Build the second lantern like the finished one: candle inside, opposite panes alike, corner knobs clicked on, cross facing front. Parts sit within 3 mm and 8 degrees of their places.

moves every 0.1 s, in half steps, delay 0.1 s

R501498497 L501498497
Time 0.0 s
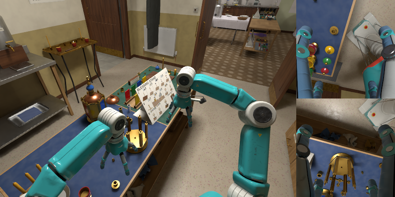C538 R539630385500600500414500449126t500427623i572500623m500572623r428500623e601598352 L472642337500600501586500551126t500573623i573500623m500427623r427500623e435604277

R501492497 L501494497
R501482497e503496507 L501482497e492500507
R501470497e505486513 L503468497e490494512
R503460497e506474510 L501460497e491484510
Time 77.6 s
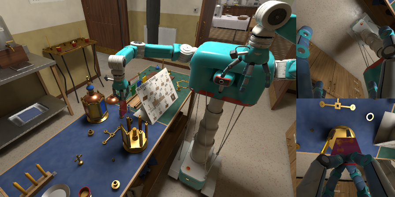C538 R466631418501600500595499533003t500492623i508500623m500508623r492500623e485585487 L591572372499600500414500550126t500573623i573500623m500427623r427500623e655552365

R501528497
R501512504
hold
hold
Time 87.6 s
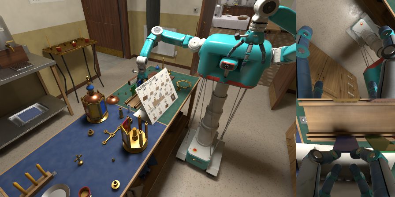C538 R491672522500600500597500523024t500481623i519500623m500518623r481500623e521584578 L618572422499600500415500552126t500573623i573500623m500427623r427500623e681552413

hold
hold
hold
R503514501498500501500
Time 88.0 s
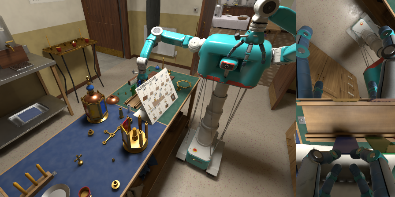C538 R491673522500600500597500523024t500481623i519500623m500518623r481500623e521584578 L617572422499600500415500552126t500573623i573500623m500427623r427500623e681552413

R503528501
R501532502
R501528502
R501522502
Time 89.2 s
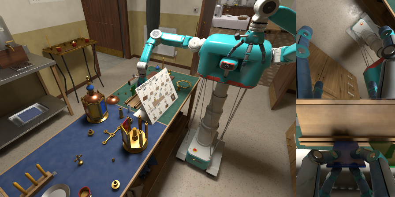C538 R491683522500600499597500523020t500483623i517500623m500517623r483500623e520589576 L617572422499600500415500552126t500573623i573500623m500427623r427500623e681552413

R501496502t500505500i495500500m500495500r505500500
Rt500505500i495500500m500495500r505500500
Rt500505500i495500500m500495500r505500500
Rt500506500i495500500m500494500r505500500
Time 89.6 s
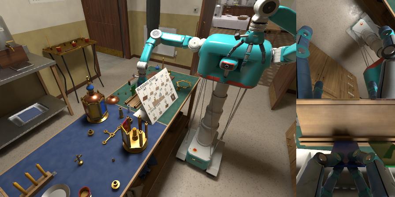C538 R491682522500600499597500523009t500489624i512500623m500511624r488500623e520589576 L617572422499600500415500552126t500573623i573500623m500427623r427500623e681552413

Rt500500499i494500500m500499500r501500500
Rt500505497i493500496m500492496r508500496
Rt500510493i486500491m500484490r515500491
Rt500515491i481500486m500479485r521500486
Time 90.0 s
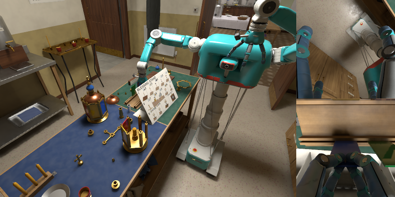C538 R491682522500600499597500523005t500491623i509500623m500509624r490500623e520589576 L617572422499600500415500552126t500573623i573500623m500427623r427500623e681552413

R501494502m500480487r519500488
R501482502t500513493i483500489m500481488
R500468500498500501500t500512493i483500489
R502456499
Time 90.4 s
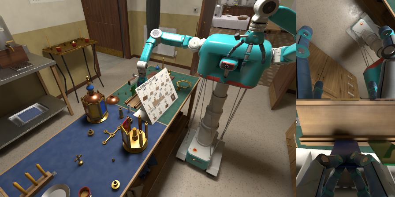C538 R491679522500600499597501523003t500492623i508500622m500508623r491500623e520587577 L617572422499600500415500552126t500573623i573500623m500427623r427500623e681552413

R503448501
R501430502
R501412502
R503400501
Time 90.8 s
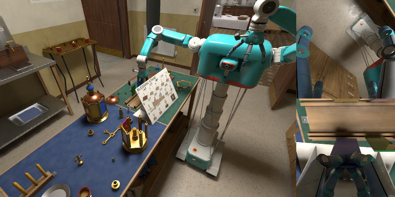C538 R491665522500600498597501523003t500492623i508500622m500508623r491500623e523579580 L617572422499600500415500552126t500573623i573500623m500427623r427500623e681552413

R503394501
R501392502
R500392500
R502394493501504497500
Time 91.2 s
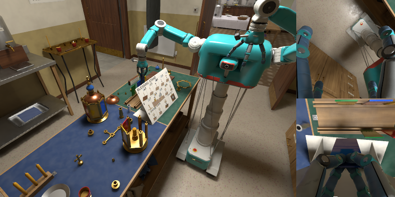C538 R491645522499600498597501523003t500492623i508500622m500508623r491500623e526572583 L617572422499600500415500552126t500573623i573500623m500427623r427500623e681552413

R504396483501506497500
R509402469500512500500
R514408452500518500500
R517426433500522500500
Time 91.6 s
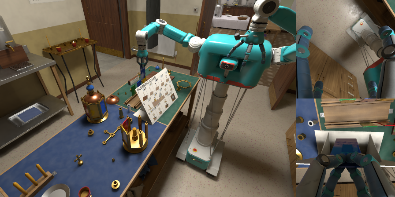C538 R493621515500600499599500515003t500492623i508500622m500508623r491500622e525571581 L618572422499600500415500552126t500573623i573500623m500427623r427500623e681552413

R518442418500528500500e461530432
R520462407500532500500
R524476401500534500500
R525490398500534500500
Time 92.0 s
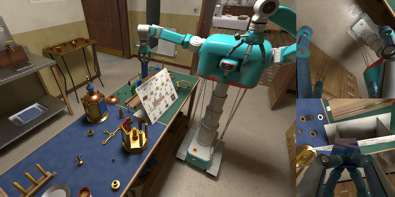C538 R497613498500600499600500495003t500492623i508500622m500508623r491500622e519576568 L617572422499600500415500552126t500573623i573500623m500427623r427500623e681553413

R523498399500534500500
R523502399500536500500e491504405
R525502398500536500500e500490406
R526502400500534500500e507488407
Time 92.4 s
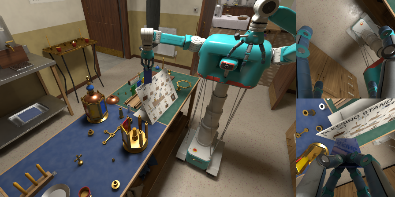C538 R503613473500600500594500466003t500492623i508500622m500508623r491500622e515579542 L617572422499600500415500552126t500573623i573500623m500427623r427500623e681552413

R525506403500534500500
R523514403499534503500
R523524403499534503500
R522536417498528501500
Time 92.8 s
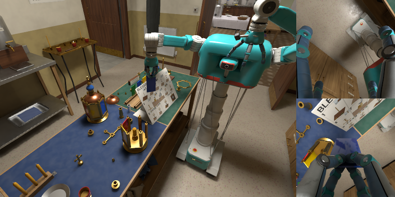C538 R508616451500600500582500443003t500492623i508500622m500508623r491500622e520580521 L617572422499600500415500552126t500573623i573500623m500427623r427500623e681552413

R518548435500522500500
R510546464500514500500
R503536486
R501518497498502501500
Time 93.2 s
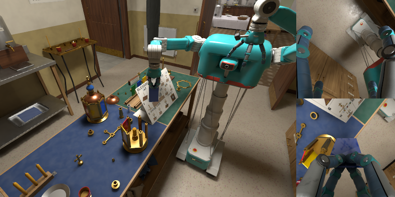C538 R511626441500600501575500434003t500492623i508500622m500508623r491500622e523585512 L617572422499600500415500552126t500573623i573500623m500427623r427500623e681552413

hold
hold
hold
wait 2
R501496504
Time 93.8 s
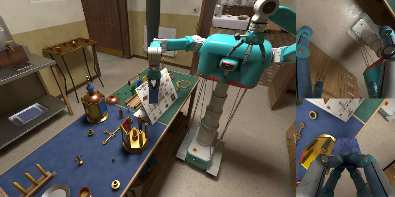C538 R511627441500600500575500434003t500492623i508500622m500508623r491500622e523585512 L617572422499600500415500552126t500573623i573500623m500427623r427500623e681552413

R502496506
hold
hold
hold
B503500500
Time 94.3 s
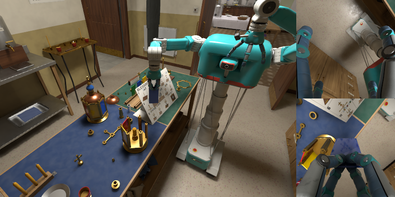C538 R511627442500600500575500434003t500492623i508500622m500508623r491500622e522585513 L617572422499600500415500552126t500573623i573500623m500427623r427500623e681552413

B512500500
B525500501
B538500501
Rm499481488r518500488 B548500502
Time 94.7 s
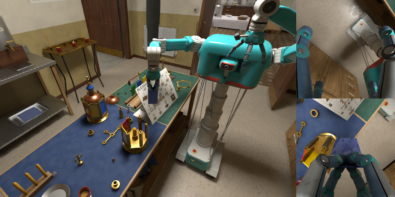C538 R508627438500600500575500434003t500492623i508500622m500508623r491500622e519585508 L615572419499600499415500552126t500573623i573500623m500427623r427500623e678552408

B556500503
Rm499481488 B560500503
Rm499481487 B562500503
Rm499481487 B559501503
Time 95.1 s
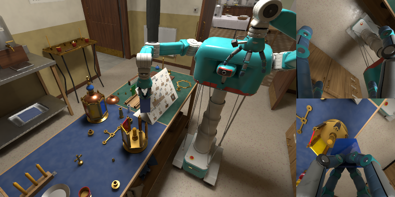C538 R494627413500600500575500434003t500492623i508500622m500508623r491500622e504585481 L601572394499600500414500552126t500573623i573500623m500427623r427500623e663552383

Rm499481487 B554501502
Rm499481488 B545501499
Rm499481488 B534501497
Rm499481488 B521501497
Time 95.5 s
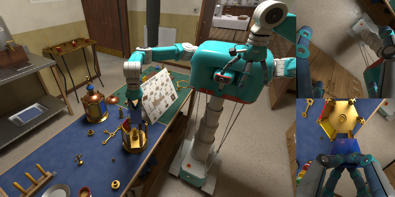C538 R484627393500600500576500435003t500492623i508500622m500508623r491500622e494585463 L591572375499600500414500551126t500573623i573500623m500427623r427500623e654552366

Rm499481488
Rm499481488
Rm499481487
Rm499481487
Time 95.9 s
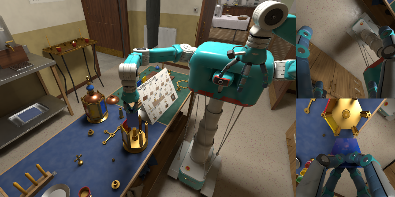C538 R482627391500600500576500435003t500492623i508500622m500508623r491500622e492585462 L589572373499600499414500551126t500573623i573500623m500427623r427500623e653552364

Rm499481487
Rm499481488
Rm498481488
Rm498481488
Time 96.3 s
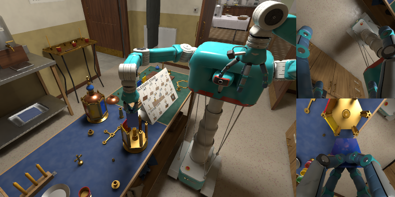C538 R482627391500600500576500435003t500492623i508500622m500508623r491500622e493585462 L589572373499600500414500551126t500573623i573500623m500427623r427500623e653552364

Rm498481487
Rm498481487
R501500502m498481487
R503510501m498481487
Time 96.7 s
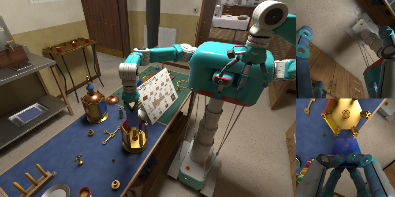C538 R482627391500600500576500435003t500492623i508500622m500508623r491500622e493585462 L589572373499600500414500551126t500573623i573500623m500427623r427500623e653552364

R502522499499500503500m498481487
R501536497m498481487
R500540500m498481488
R501532502m498481487
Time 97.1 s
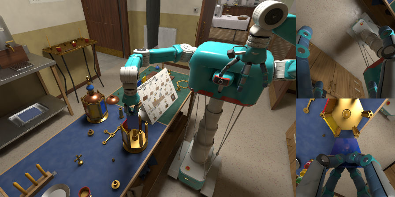C538 R482632391499600500576501435003t500492623i508500622m500508623r491500622e492587462 L589572373499600500414500551126t500573623i573500623m500427623r427500623e653552364

R501520502m498481487
R503508501m498481487
Rm498481487
Rm498481487
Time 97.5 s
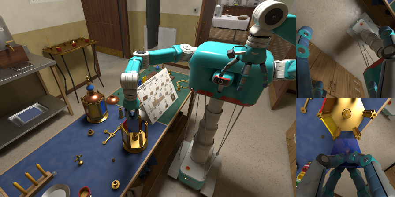C538 R482638391499600500576501435003t500492623i508500622m500508623r491500622e492590463 L589572373499600500414500551126t500573623i573500623m500427623r427500623e653552364

Rm498481487
Rm498481488
R501502504m498481488
R501506504m498481487
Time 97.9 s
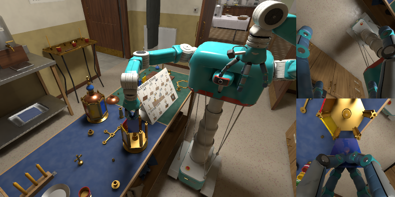C538 R482639391499600500576501435003t500492623i508500622m500508623r491500622e492590463 L589572373499600500414500551126t500573623i573500623m500427623r427500623e653552364

R501506502m498481487
R501504502m498481487
R501504502m498481487
R501502502m498481487
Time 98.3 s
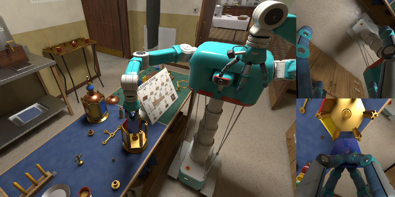C538 R482641391499600500576501435003t500492623i508500622m500508623r491500622e492591463 L589572373499600500414500551126t500573623i573500623m500427623r427500623e653552364

R501504502m498481487
R503504501m498481487
Rm498481487
Rm498481487
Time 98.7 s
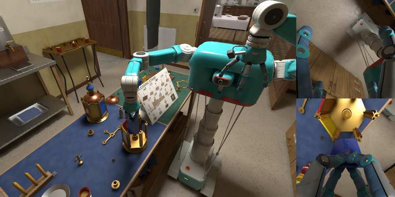C538 R482642391499600500576501435003t500492623i508500622m500508623r491500622e492592463 L589572373499600500414500551126t500573623i573500623m500427623r427500623e653552364

Rm498481487
Rm498481487
R501502502m498481487
R501514502m498481487
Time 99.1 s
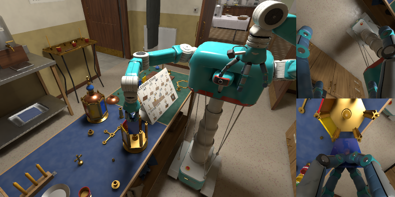C538 R482642391499600500576501435003t500492623i508500622m500508623r491500622e492592463 L589572373499600500414500551126t500573623i573500623m500427623r427500623e653552364

R501532502m498481487
R501550502m498481487
R503564501m498481487
R501572502m498481487
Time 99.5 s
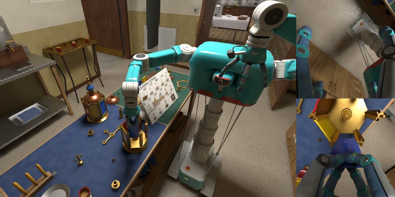C538 R482653391499600500576501435003t500492623i508500622m500508623r491500622e492597463 L589572373499600500414500551126t500573623i573500623m500427623r427500623e653552364

R501572502m498481487
R501564502m498481487
R501548502t499511493m498481487
R501530502t499511493i482499488m498481488
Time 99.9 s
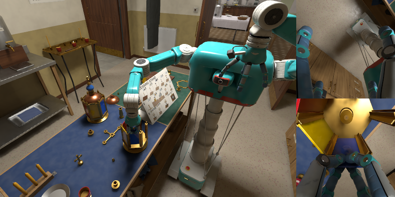C538 R482667391499600500575501434003t500492623i508500622m500508623r491500622e493604462 L589572373499600500414500551126t500573623i573500623m500427623r427500623e653552364

R503518501t499511493m498481488
R503514501m498481488
R501510502m498481488
R500504500t499511494m498481488
